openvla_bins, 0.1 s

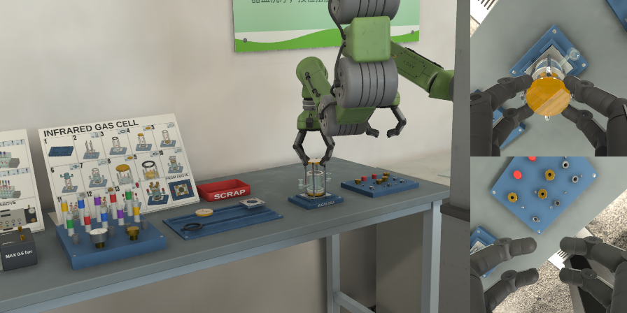R 440 -58 1502, 5 98 21, 95 2 -31, 22, tips 19 -19 131, 18 19 131, -18 19 131, -18 -19 131. L 233 10 1481, 6 98 21, -95 -1 31, 31, tips 19 23 147, 18 -25 146, -18 -24 146, -18 23 146. Base. Camera 467, -5 -98 -21

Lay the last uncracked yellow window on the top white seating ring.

128 128 128 128 128 128 43 128 128 128 128 128 128 128 128 128 128 128 128 128 135 129 128 128 128 34 128 128 128 128 128 128 128 128 128 128 128 128 128 128 128
